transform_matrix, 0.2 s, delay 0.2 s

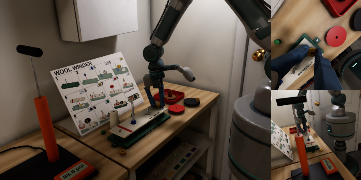R 462 131 63, -9 -6 -99, -84 -52 11, 23. Base. Camera -129 870 517, 66 -65 -37, -71 -70 -6
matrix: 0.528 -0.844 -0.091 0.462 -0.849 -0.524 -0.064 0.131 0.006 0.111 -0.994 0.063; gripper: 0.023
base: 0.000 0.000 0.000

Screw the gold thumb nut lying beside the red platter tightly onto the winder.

matrix: 0.315 -0.943 -0.110 0.461 -0.949 -0.313 -0.035 0.133 -0.001 0.116 -0.993 0.064; gripper: 0.011
